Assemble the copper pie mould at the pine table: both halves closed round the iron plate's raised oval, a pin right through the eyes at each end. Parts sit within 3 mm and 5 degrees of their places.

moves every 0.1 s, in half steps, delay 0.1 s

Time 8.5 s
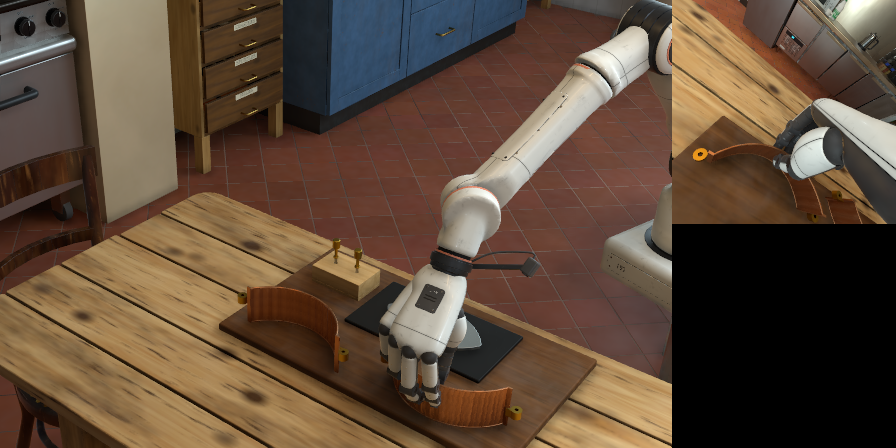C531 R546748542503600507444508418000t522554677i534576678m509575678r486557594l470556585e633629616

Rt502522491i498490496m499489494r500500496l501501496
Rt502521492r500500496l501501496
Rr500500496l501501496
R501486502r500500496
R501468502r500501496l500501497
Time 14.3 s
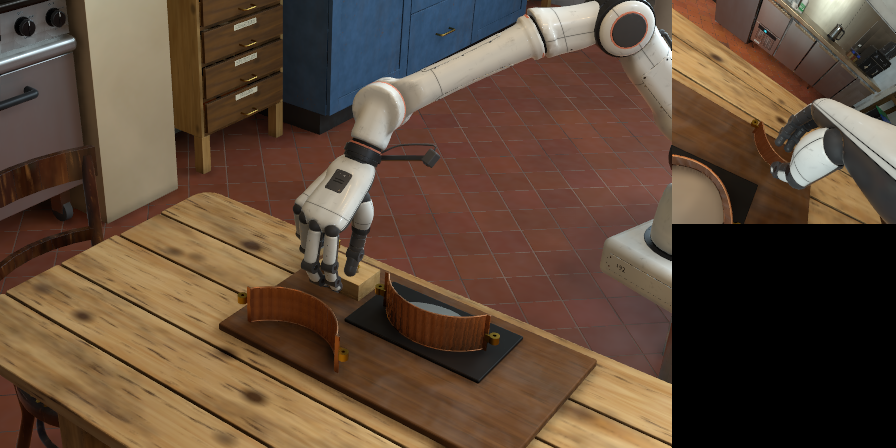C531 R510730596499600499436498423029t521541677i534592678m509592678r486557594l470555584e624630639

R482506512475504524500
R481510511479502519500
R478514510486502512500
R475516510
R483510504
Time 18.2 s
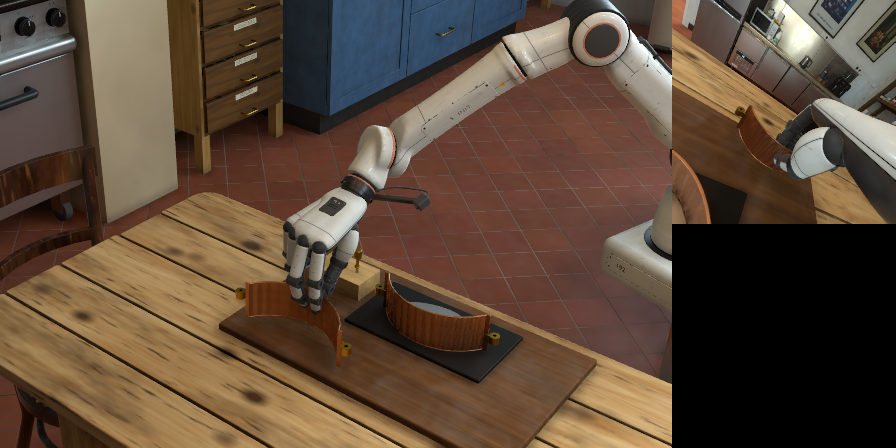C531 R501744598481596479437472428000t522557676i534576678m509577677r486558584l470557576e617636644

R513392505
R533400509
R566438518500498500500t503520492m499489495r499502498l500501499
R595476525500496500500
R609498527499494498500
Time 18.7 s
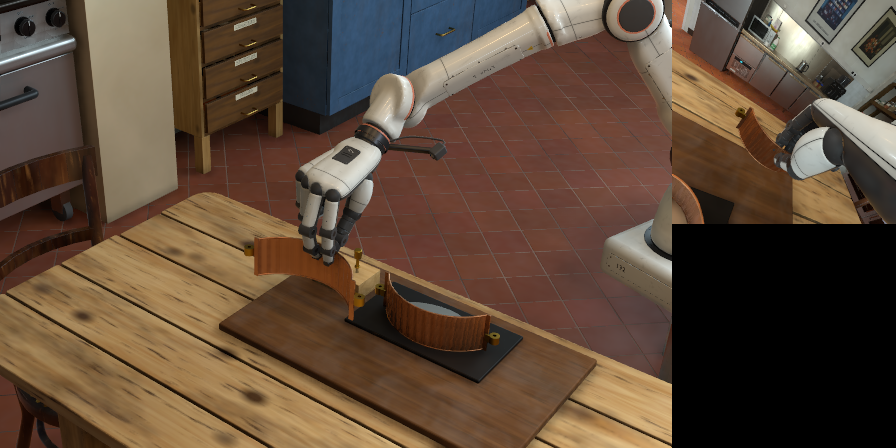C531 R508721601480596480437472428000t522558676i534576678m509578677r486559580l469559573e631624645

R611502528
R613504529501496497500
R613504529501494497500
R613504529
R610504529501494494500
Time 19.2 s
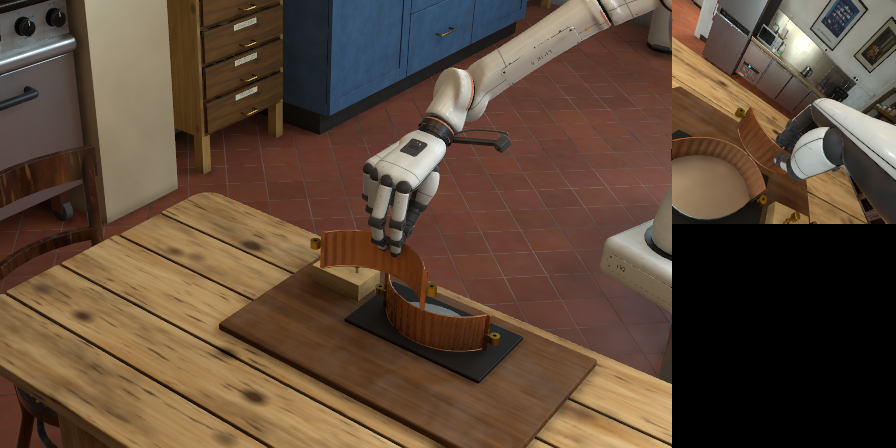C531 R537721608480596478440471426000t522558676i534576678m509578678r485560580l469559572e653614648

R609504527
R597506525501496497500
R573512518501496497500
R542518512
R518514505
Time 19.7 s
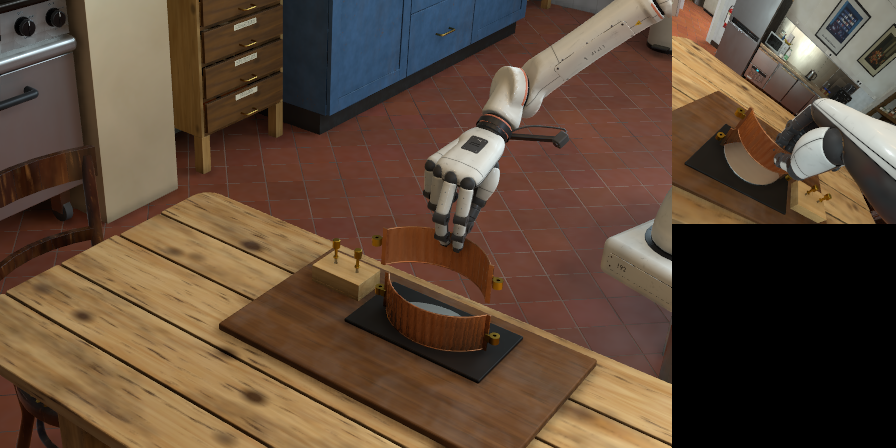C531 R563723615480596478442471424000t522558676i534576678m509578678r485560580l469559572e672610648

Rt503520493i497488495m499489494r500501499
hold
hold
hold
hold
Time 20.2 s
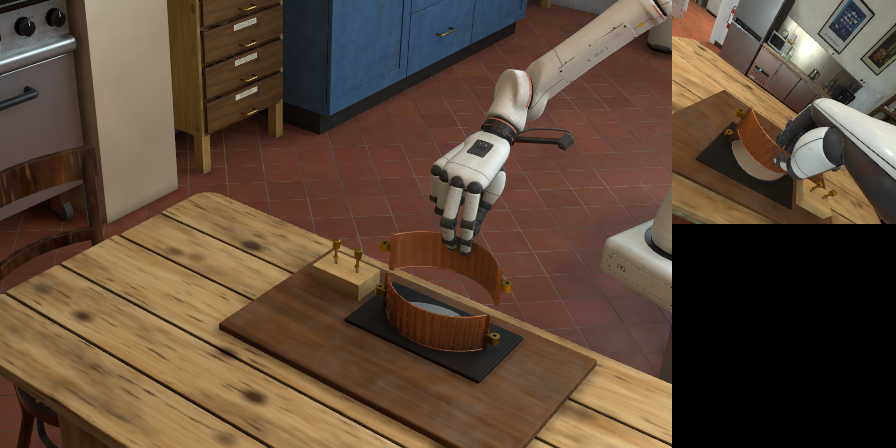C531 R565725615482596478442472423000t522558676i534576678m509577678r486561579l469559572e672610648

hold
R499500503
hold
hold
hold
R502500496503504501500
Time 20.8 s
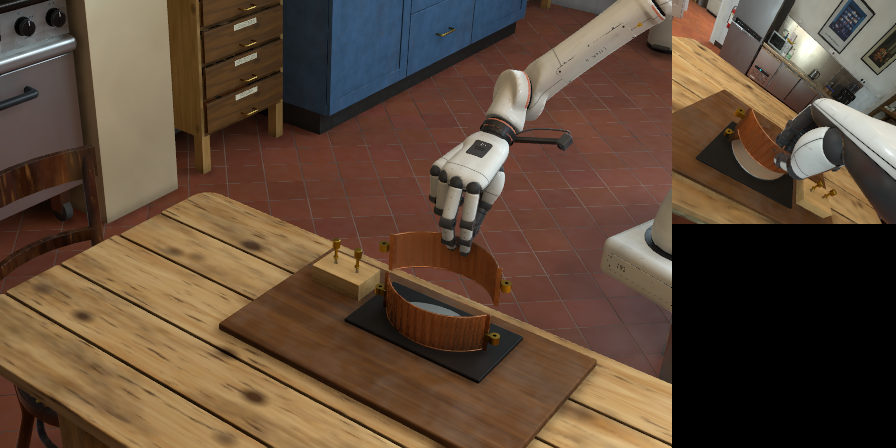C531 R565725616483596478442472423000t522558676i534576678m509577678r486561579l469559572e672610648

R505508494504510502500
R505534494504510502500
R507560495504506502500
R502566496503504501500
R501558497
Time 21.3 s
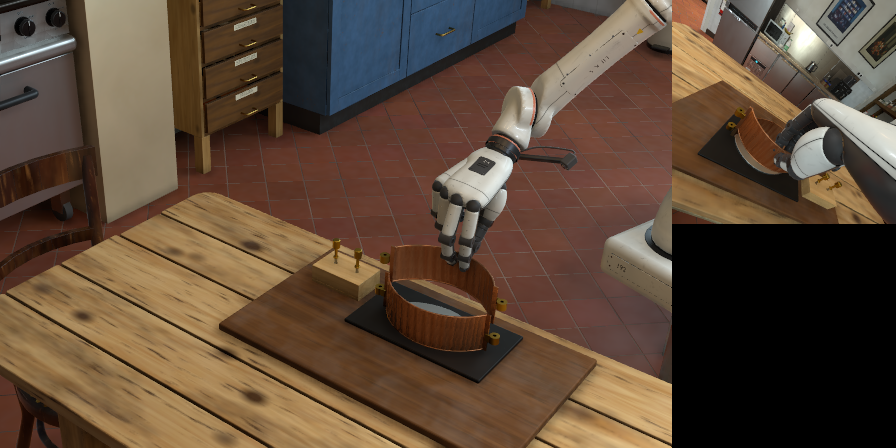C531 R566735615481597483438475426000t522558676i534576678m509577678r486561579l469559572e670610648

R498544497
R497534495
R499518496
hold
R501496502
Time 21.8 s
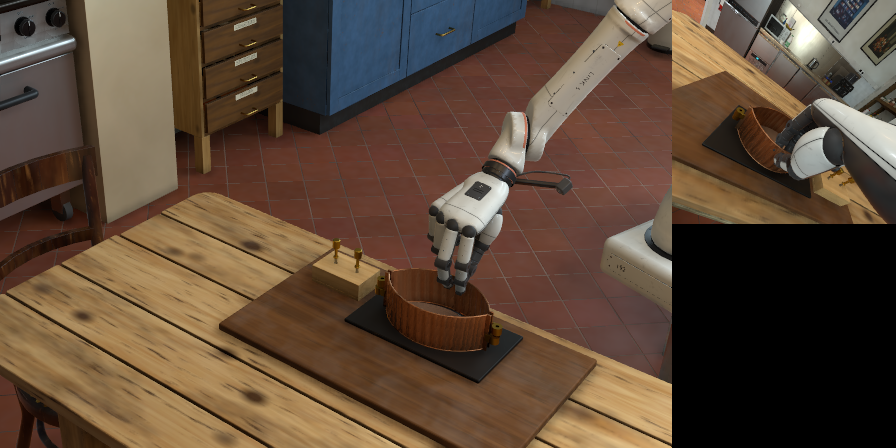C531 R565744613481597483437475426000t522558676i534576678m509577678r486561579l469559572e660612648

hold
hold
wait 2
R501500497499500503500t504520493m499488494r500501500
R498502494
R497502492
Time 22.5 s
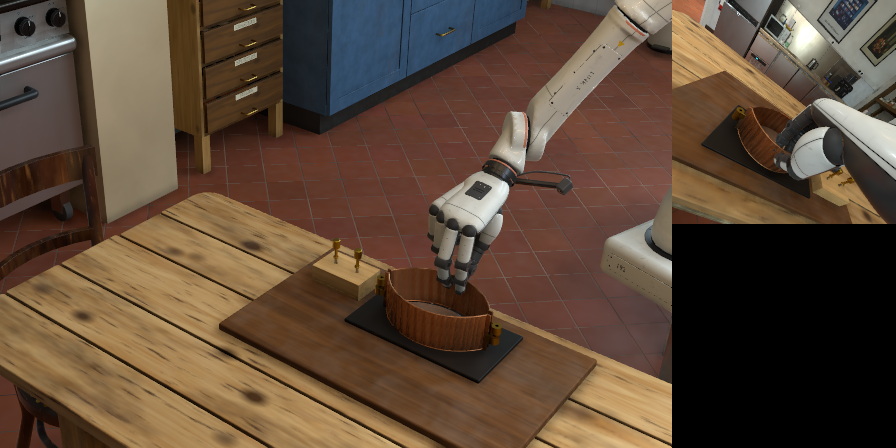C531 R565744613480596483438474426000t522558676i534576678m509577678r486561579l469559572e660612648

R497500495
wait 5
Rt502510497i498494498m499494497
Rt501500500i500499500m500499500
Rt500499500i500501500m500501500
R500500500t500499500i500501500m500502500
Rt500498499i500502499m500502499
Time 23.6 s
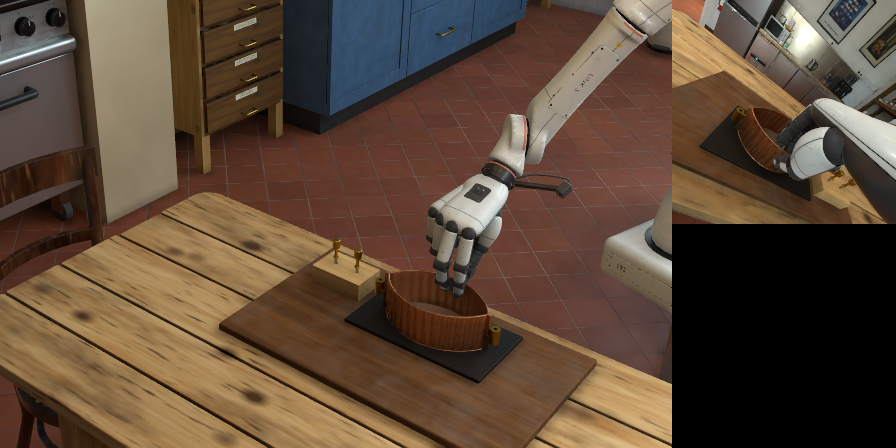C531 R564745612480596483438474426001t522555676i535577678m509579678r486561579l469559572e659612648

Rt500498500i500503500m500503500
Rt500493500i500507500m500505500r500498505l501498504
Rl500498504
Ri499504500r500497509l501497508
Rm500501500r500499506l500499505
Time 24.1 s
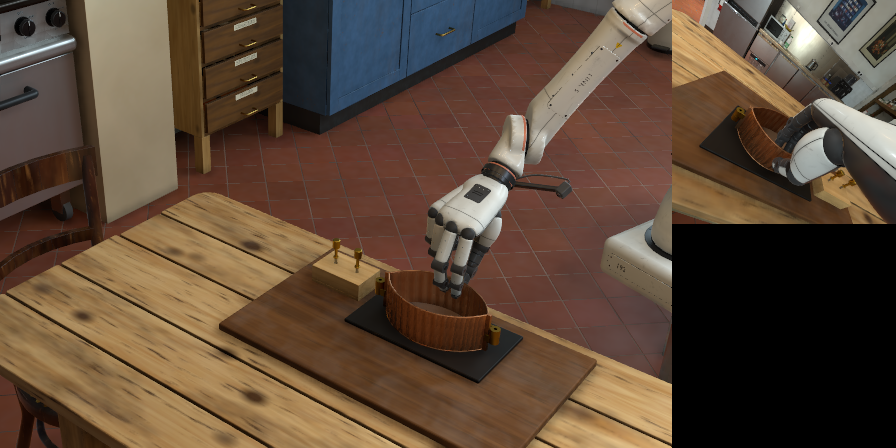C531 R564745612479596483438474426014t522548676i534584678m509584678r486559584l469557576e659612648

R502490499t500495500i500505500m500505500r500500505l501500504
R502472499t500493500i500507500m500507500r500500503l501500502
R498446501m500506500r500500503l501500502
R495422503l500500502
R475424513503504498500r500499502l500500502
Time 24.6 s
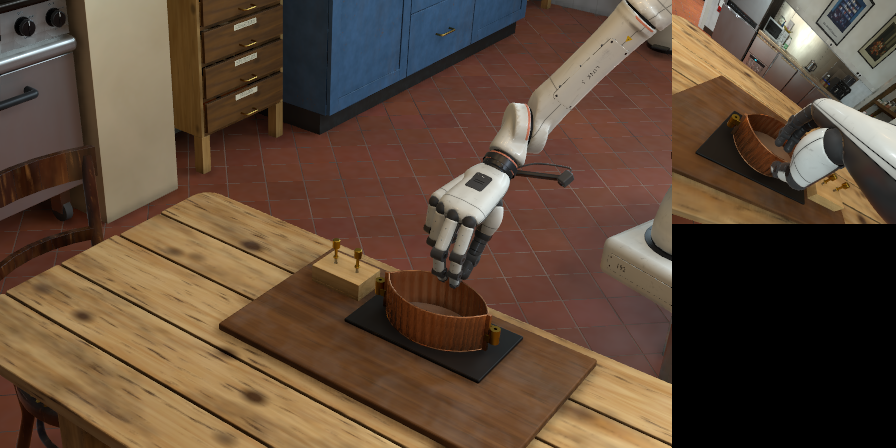C531 R563737612479596483438473427028t521541676i534591678m509592678r486558592l470556582e664611648

R442448528505510494500
R415478539506514488500r500499501l501499501
R404496547506516488500
R404504547508516490500
R402504548508516490500
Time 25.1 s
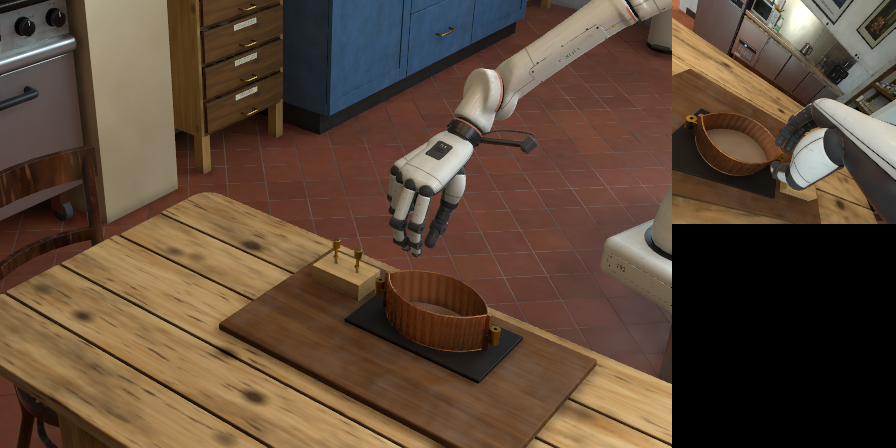C531 R545728622486598490428483433029t522541676i534592678m509592678r486557594l470555584e661611648

R405506546507516493500
R410510545505514494500
R427514535505510497500
R451516524503506501500
R475510513
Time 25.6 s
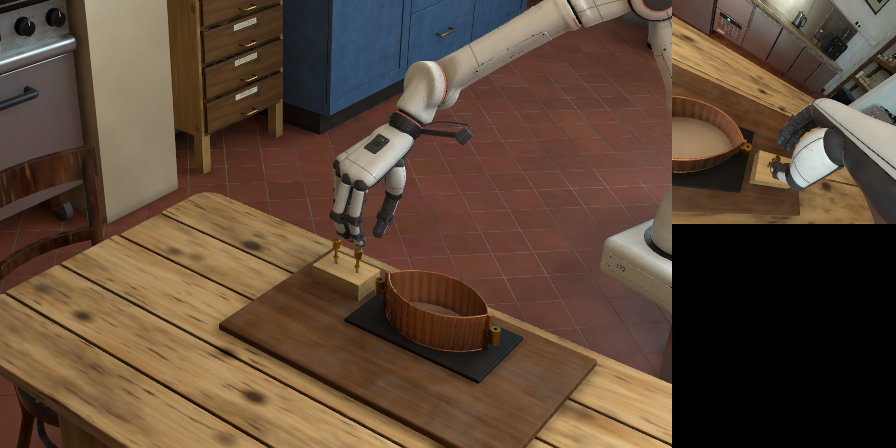C531 R522731633494600496420493441029t522541676i534592678m509592678r486557594l470555584e641619651

R492504506
hold
hold
hold
hold
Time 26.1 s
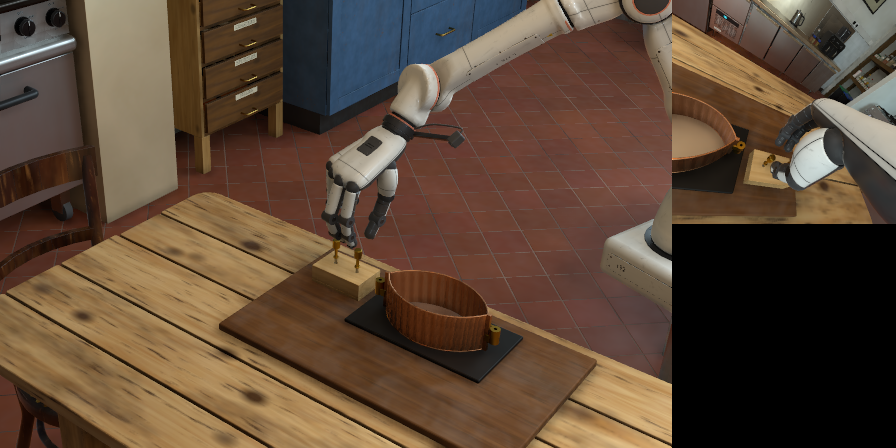C531 R520733634493600496420492441029t522541676i534592678m509592678r486557594l470555584e638620651

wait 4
R504496499
hold
hold
hold
R503516501502500499500t500504500i500496500m500496500
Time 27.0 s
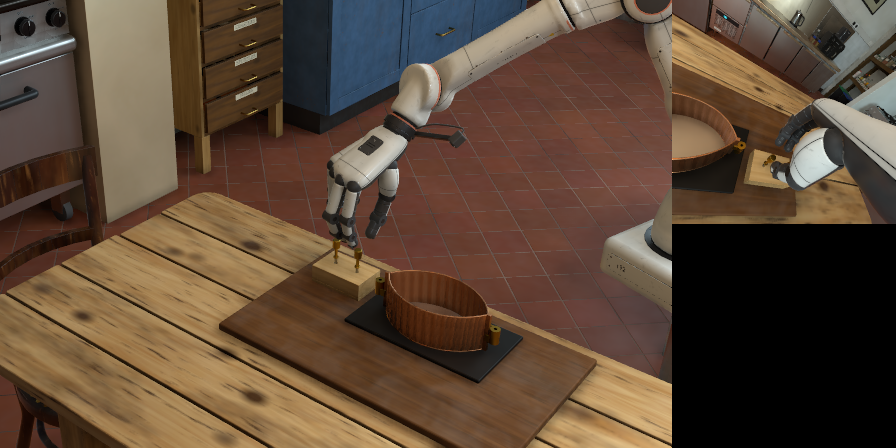C531 R520732634492600496420491441029t522541676i534592678m509592678r486557594l470555584e638620651

R503532501i500495500m500495500
R503540501i500494500m500495500
R501534502t500503501i500494500m500495500
R501520502i500494500m500495500
R502504499t500504500i500494500m500495500
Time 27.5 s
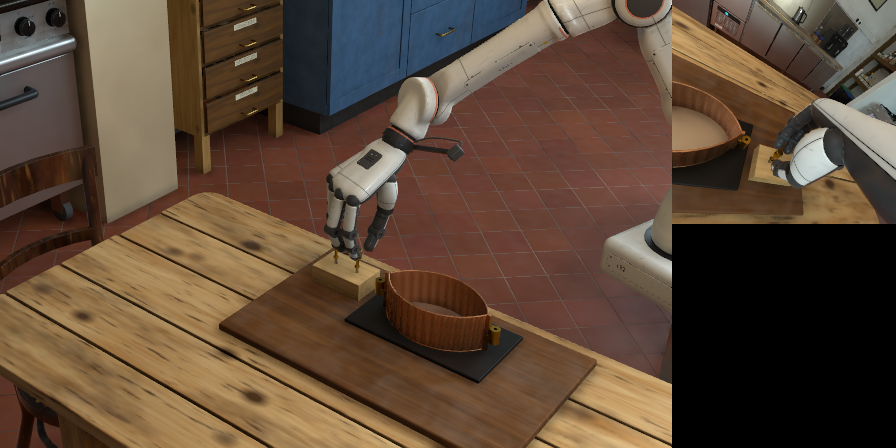C531 R521740634493600497420493441019t522545676i534585678m509586678r486557594l470555584e635622651

Rt500506500i500494500m500495500
Rt499506500i500494500m500495500
Rt499505500i500494500m500495500
Rt500503499i499498499m500499499
Rt501508497i499497498m500497498r500500498l500501499
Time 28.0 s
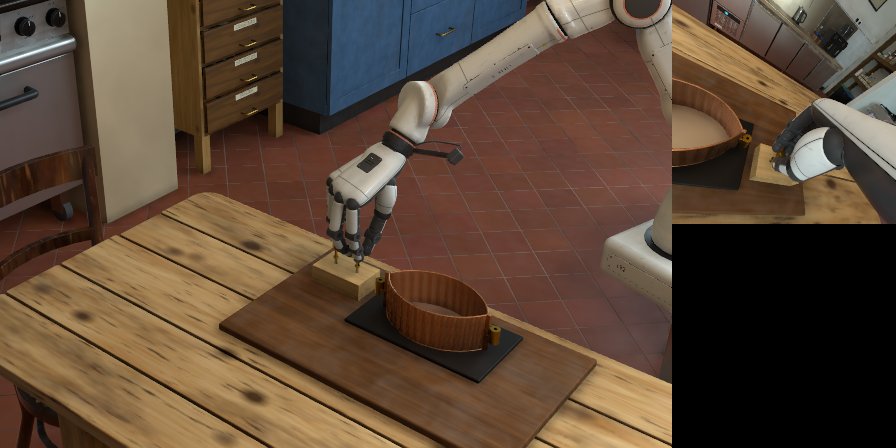C531 R520741634493600497420492441006t521551678i534577679m509579679r486557594l470555584e634622651

Rt502513496i499496498m500495497r500500496l501500496
Rt502514496i499494498m499494497r500500496l501501496
Rt501513496i498493498m499493497r500500496l501501496
Rm499492497r500500496l501501496
Rr500501496
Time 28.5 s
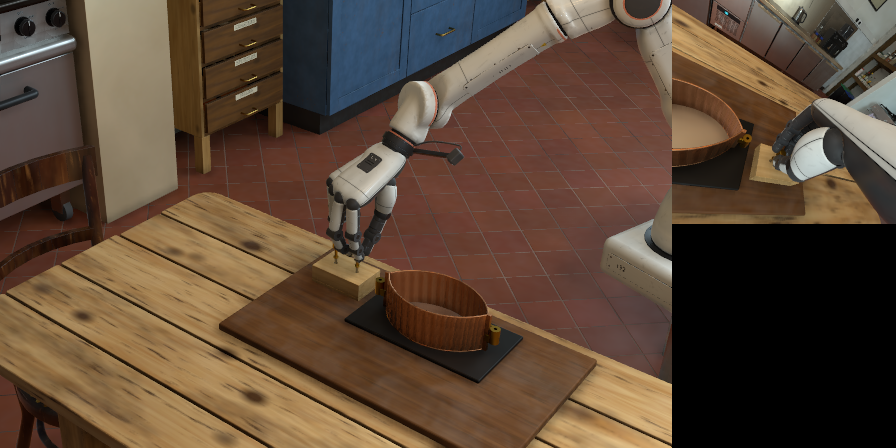C531 R521741634493600497420492441003t522553676i534576678m508579678r486557589l470556580e634622651

R503496501m500493497r500501496l500501497
R503482501r499501496l500501497
R503462501
R500442500t501513496r499501497l500501497
R503432498
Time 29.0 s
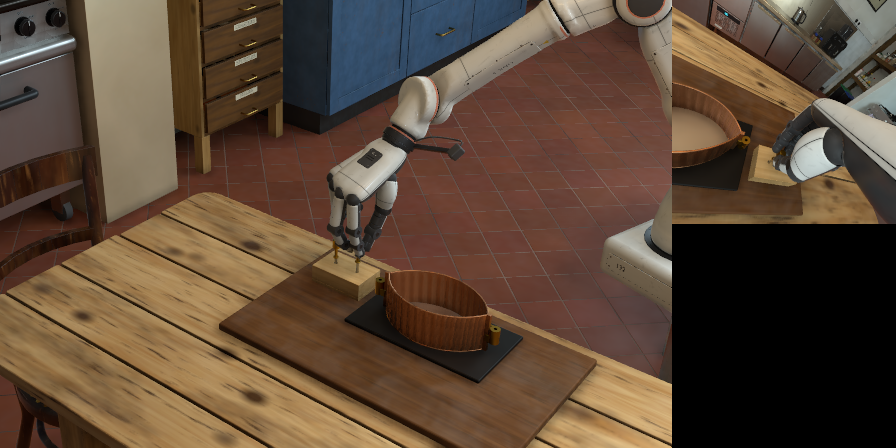C531 R521737634493600497420492441003t522553677i534576678m509578678r486558583l470558575e636621651

R516434481
R529450465499500498500r500502499l500501499
R535472456497500499500
R533490460
R529502468r500502499
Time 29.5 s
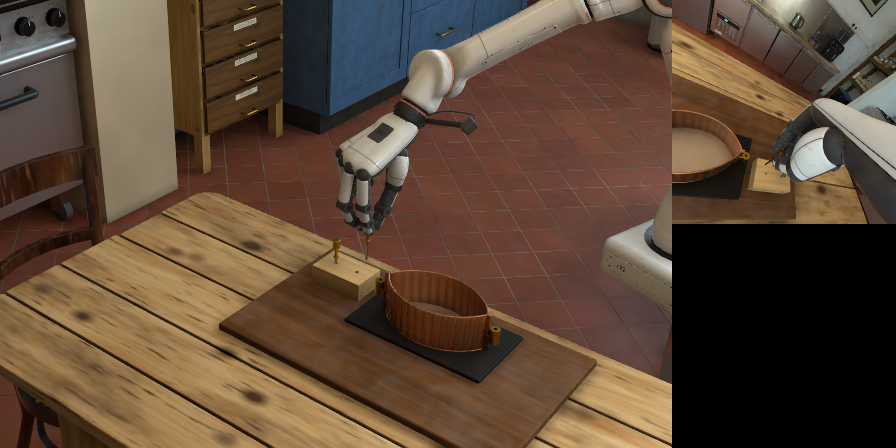C531 R525723628492600496419491441003t522553677i534576678m509578678r486560580l469560572e646616649

R522502472
R511500485
R505498497
hold
hold
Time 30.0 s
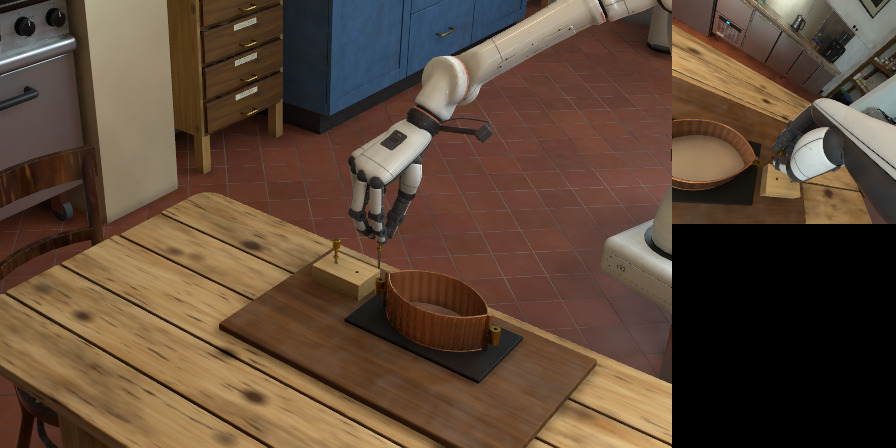C531 R530724622493600496419491441003t522553677i534576678m509578678r486561579l469560572e650615647

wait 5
R502500499
R503502493
R503504491
R505502489503500501500
R506502491
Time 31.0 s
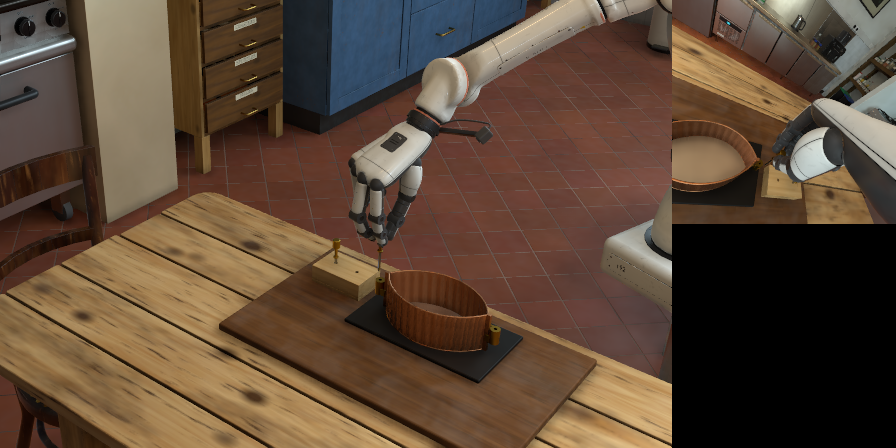C531 R530725621493600495419491441003t522553677i534576678m509578678r486561579l469560572e649615647

R506502491
R504506492
R504506495
R503508498
R502508499
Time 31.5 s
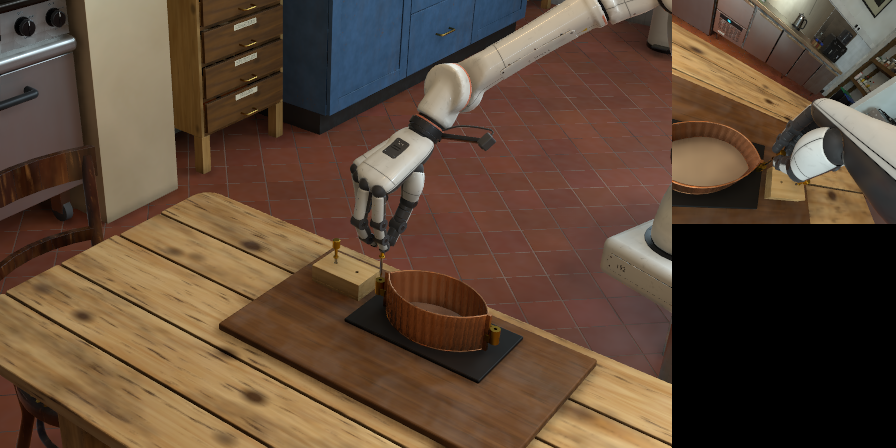C531 R531726619493600497419492441003t522553677i534576678m509578678r486561579l469560572e649615646

R502506499
R502504499
R503502501
R501504502
R501504502
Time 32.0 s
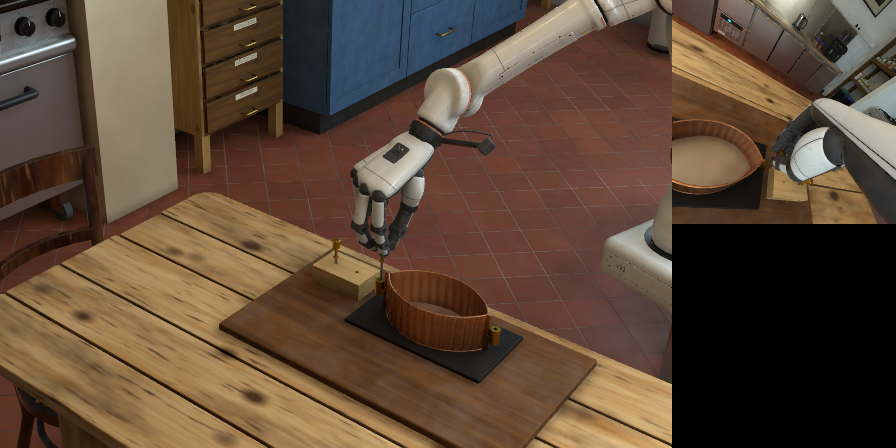C531 R531728619493600497419492441003t522553677i534576678m509578678r486561579l469560572e649615646

R501506502
R503506501
R503508501
R503510501
R503510501
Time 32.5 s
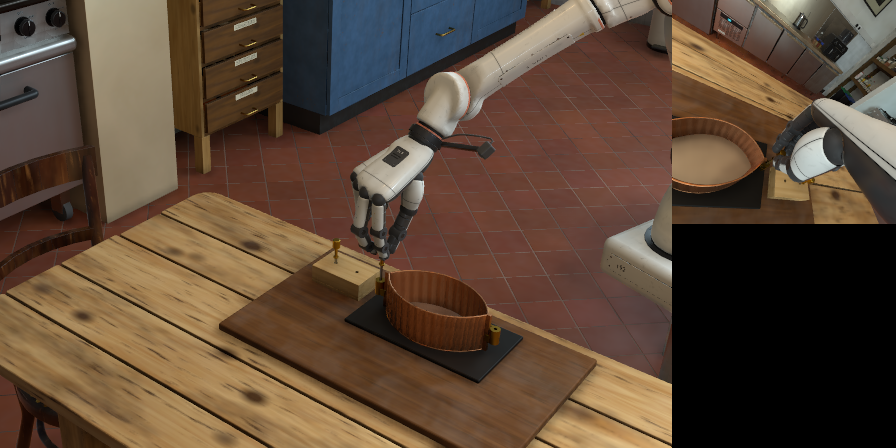C531 R531730619493600497419492441003t522553677i534576678m509578678r486561579l469560572e648616646

R503508501
R503508501501500502500
R503510501
R502510499
R500510500
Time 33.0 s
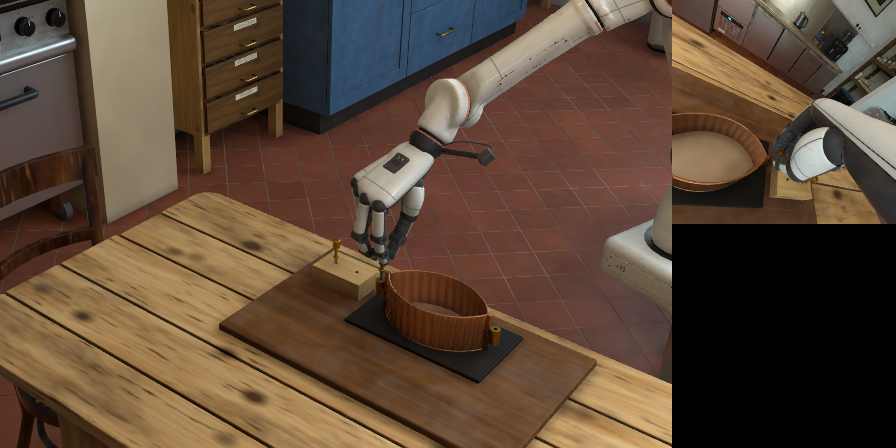C531 R531734619492600497419492441003t522553677i534576678m509578678r486561579l469560572e646616646

R501508502
R503508501
R503510501
R502510499
R500508500
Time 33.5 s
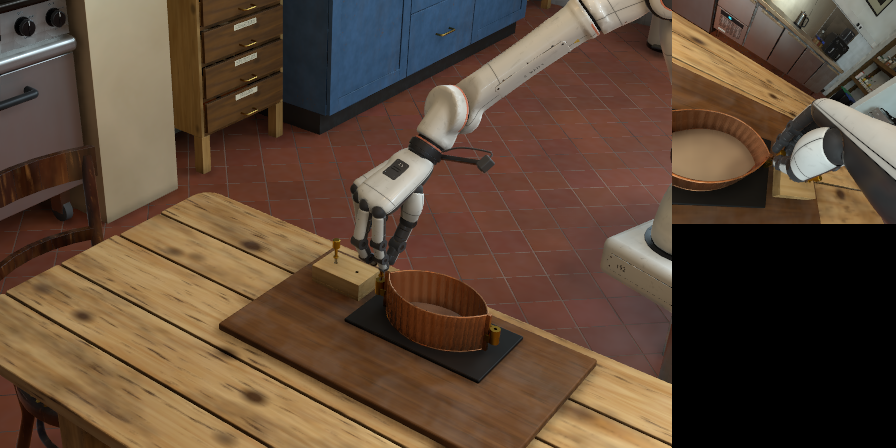C531 R531737619492600497420492441003t522553677i534576678m509578678r486561579l469560572e645617646

R501506502
hold
hold
hold
Rt500506498i499497499m500496498
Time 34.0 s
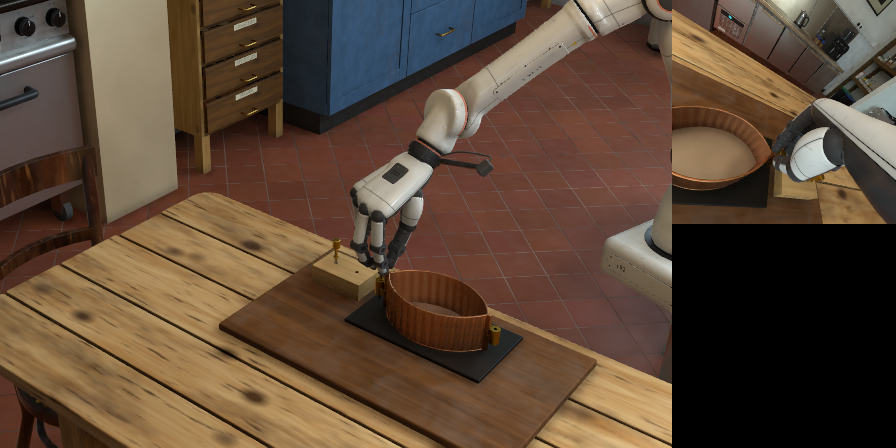C531 R531738619492600497420492441003t522553677i534576678m509578678r486561579l469560572e644617646

Rt500499500i500499500m500499500
Ri500501500m500501500
Rt500499500i500502500m500502500
Rt500499500i500503500m500503500
Rt500498500i500503500m500503500
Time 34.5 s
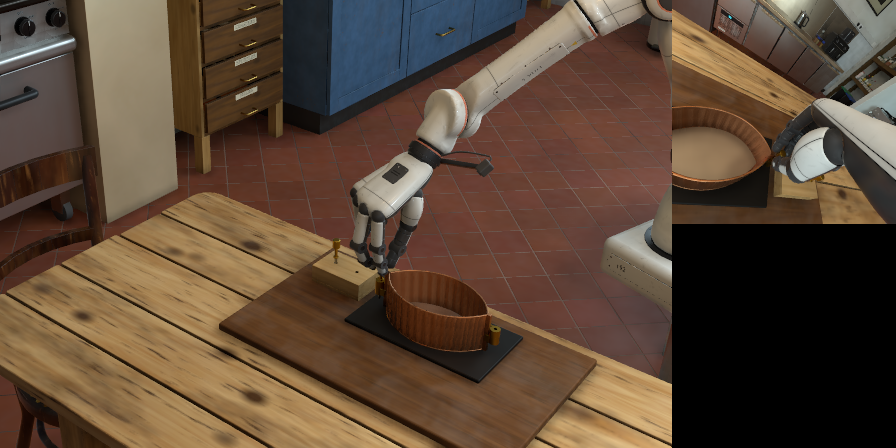C531 R531738619492600497420492441007t522551677i534578679m509580678r486561579l469560572e644617646

Rt500495500i500510500m500505500r500497504l501498504
Rt500497500i500507500r500496505l500498504
Rt500499500i500504500m500502500r500498508l501497508
Rr500499505l500499505
R502488499t500496500i500504500m500505500r500500503l500500504
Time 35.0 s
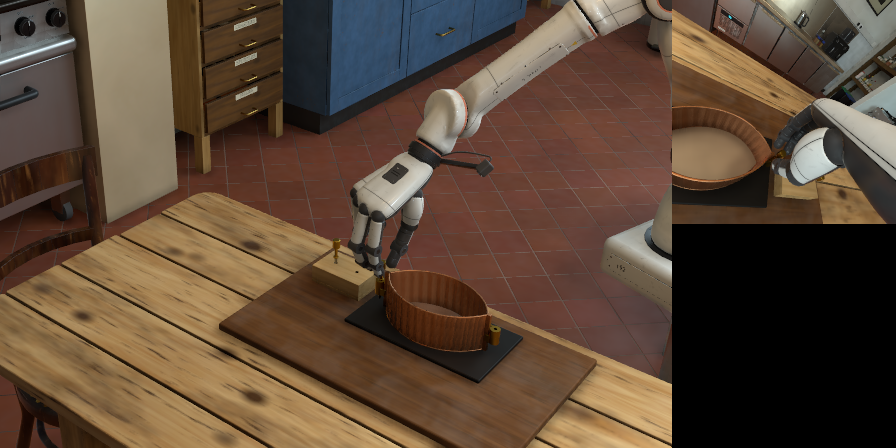C531 R531738619492600497420492441017t521547677i534586679m509585678r486558587l469556579e644617646

R502470499t500494500i500506500m500507500r500500503l500500502
R497454507500496500500r500500503l501500502
R487446516500490500500t500497500r500500503l501500502
R478456528499480498500r500500503l501500502
R471476535499470498500l500499502
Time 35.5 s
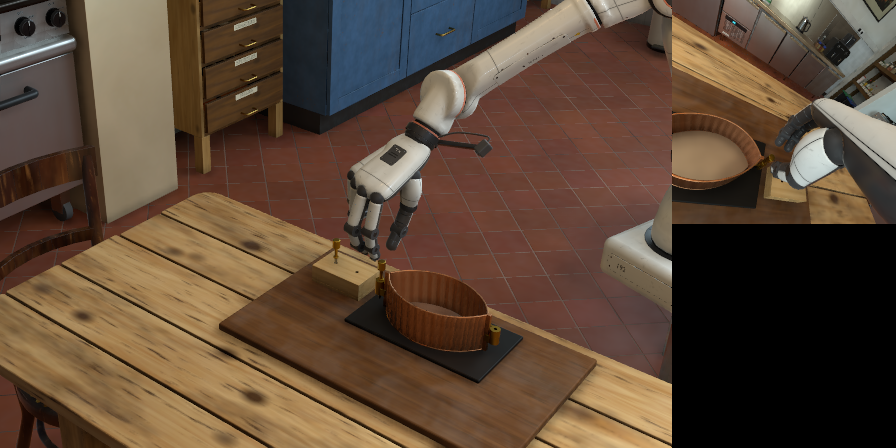C531 R529729621492600497423492437029t521541677i534592679m509592678r486558591l470557583e646616647

R466496543499464498500r500500502
R461506546499464498500l500499501
R460508547499464498500
R461508546500462500500l501500500
R462508543500464500500
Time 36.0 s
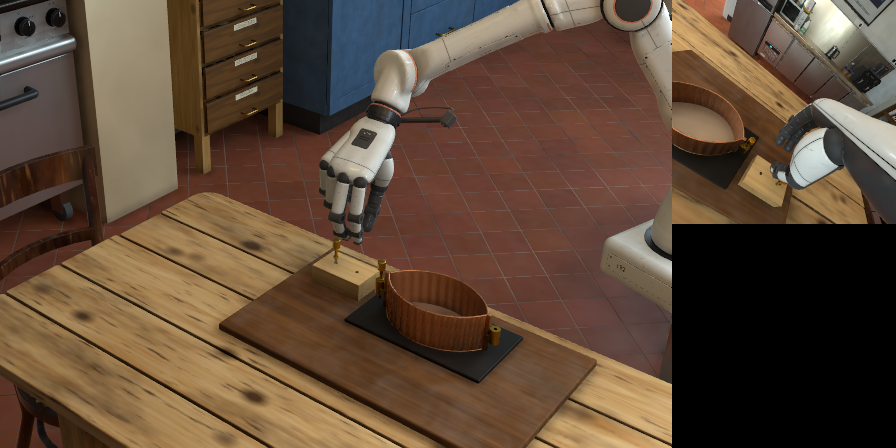C531 R519728632495600494448492415030t521541677i534592679m509592678r486557594l469555585e631624653

R464510539499468498500
R471514535499478498500
R476518529
R485514520
hold
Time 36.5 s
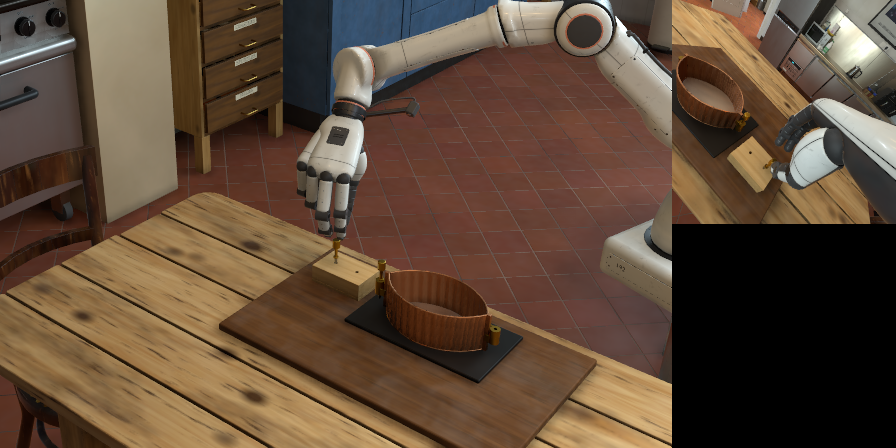C531 R510732642497600493467492406030t521541677i534592679m509592678r486557594l470555585e616639659

R501498502501500502500
hold
hold
hold
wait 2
R503514501t500501500i500498500m500499500
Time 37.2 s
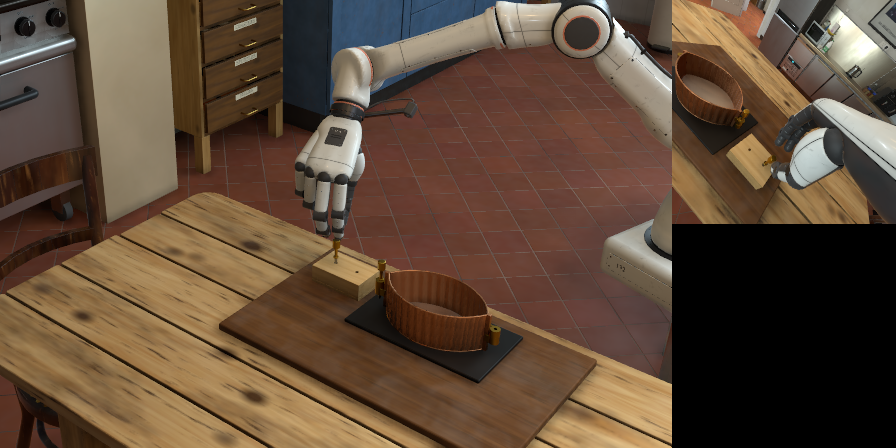C531 R510733642496600494467493406030t521541677i534592679m509592678r486557594l470555585e615640660

R503532501t500505499i500496499m500497499r500500499l500500499
R503540501t500503500m500497500r500499500l500500501
R502532499t500505500i500494500m500495500l500500501
R504518499i500496500m500495500
Rt500504500i500495500m500495500
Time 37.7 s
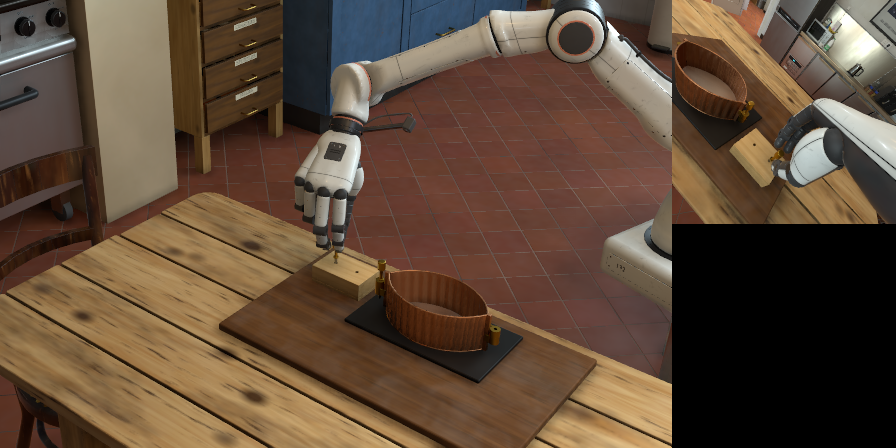C531 R510741642497600493467493406019t521546677i534586678m509588678r486557594l470555585e613642660

R503496501t500504500i500495500m500495500l500500499
Rt500504500i500495500m500495500
Rt500504500i500495500m500495500
Rt500504500i500495500m500495500r500501500
Rt499500500i500495500m500495500
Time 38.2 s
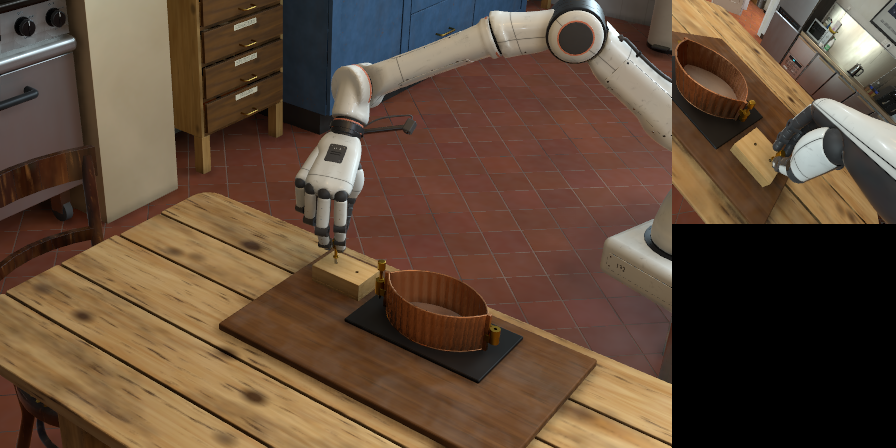C531 R510741642496600494467493406007t522551677i534579678m509580678r486557594l470555584e613642660

Rt500504499i499499499m500498499
Rt501509497i499498499m500497498r499500497l501501497
Rt501515495i499497498m500496497r500500496l501501496
Ri499495498m500495497r500500496
Ri498493498m500493497r500500496l501501496
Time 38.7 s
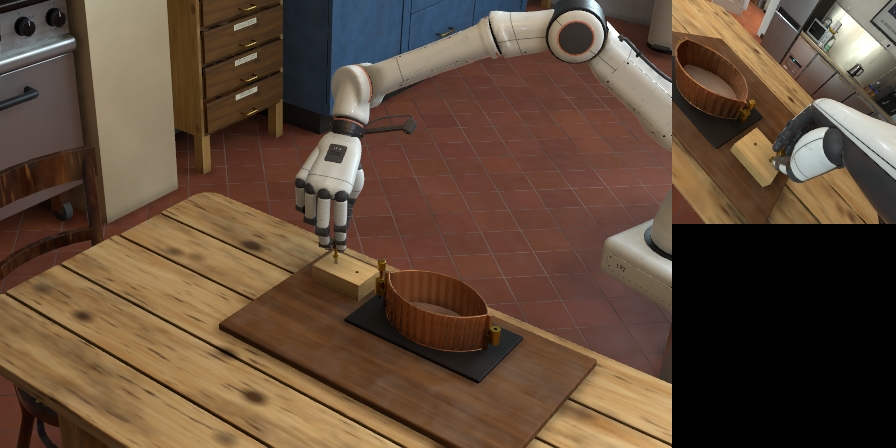C531 R510741642496600494467493406003t522553676i534577678m509579678r486557590l470556581e613642660

R502494499r500500496
R502480499r500501496l500501497
R502462499r500501496l500501497
R503440501
R506428498r499501496l500501497
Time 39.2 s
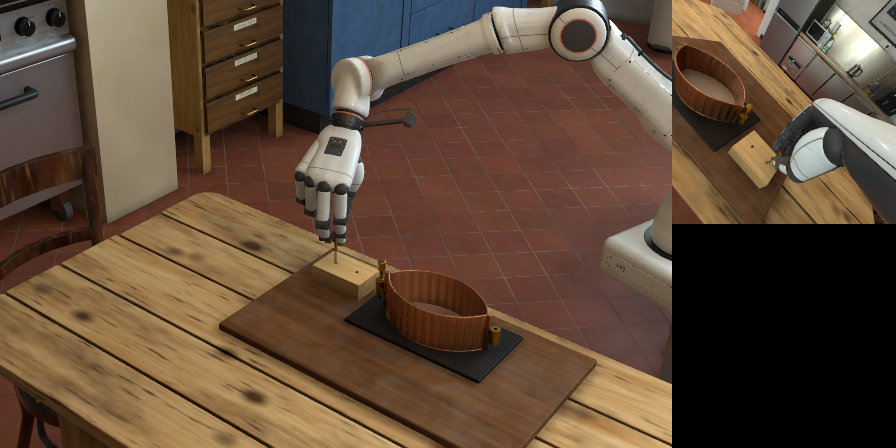C531 R510736642496600493467493406003t522553676i534577678m509579678r486558584l470558576e614641660

R517422486
R532430473r499501497l500501497
R551436455
R566446445501500497500r500502498
R574464435
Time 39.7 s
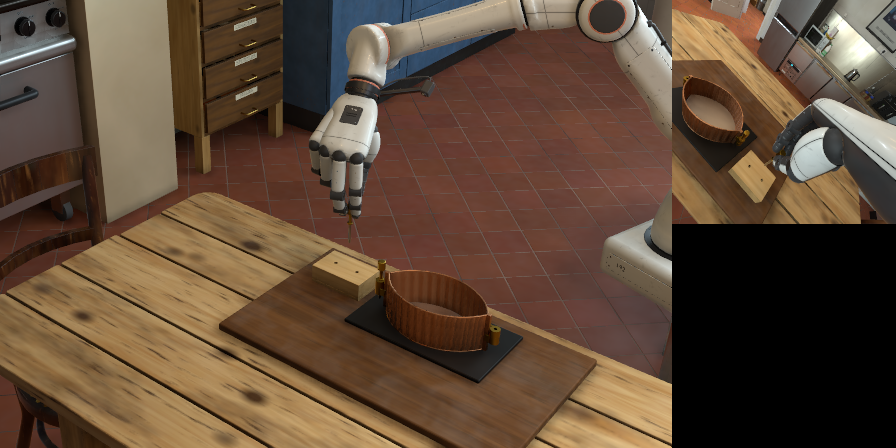C531 R518718635496600494466493406003t522553676i533577678m509579678r486559580l469559572e623631657

R579484431
R582496429499500498500
R580496433
R582498432
R581498430
